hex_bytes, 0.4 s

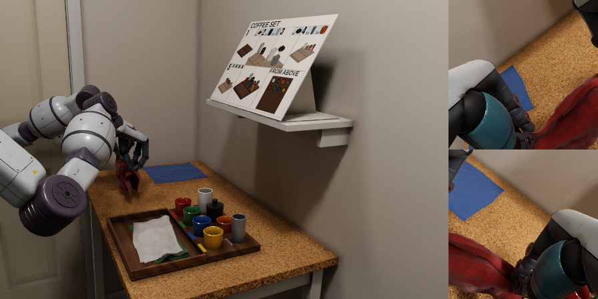R -315 419 1309, -1 100 0, 85 1 52, 0, tips 21 47 153, 31 59 154, 5 59 154. L -395 416 1467, 1 100 0, -93 1 -38, 0, tips 21 -41 152, 29 -59 154, 6 -58 153. Base. Camera 570, 1 26 97, 100 -4 0

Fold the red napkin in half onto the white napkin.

7FB7FB7837FE8017F3FFF80080080080080080080080080080380978B800800800FFF800800800800800800800800800800800800
